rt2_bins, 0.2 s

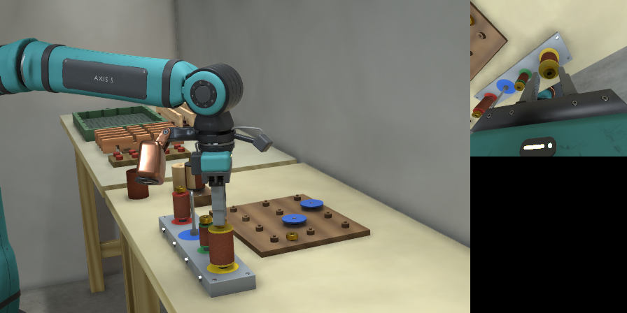R 516 -292 129, -1 0 -100, -23 -97 0, 37. Camera 338 -1430 517, 18 95 -24, 98 -19 -5

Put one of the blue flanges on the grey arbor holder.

0 144 147 137 129 138 155 99
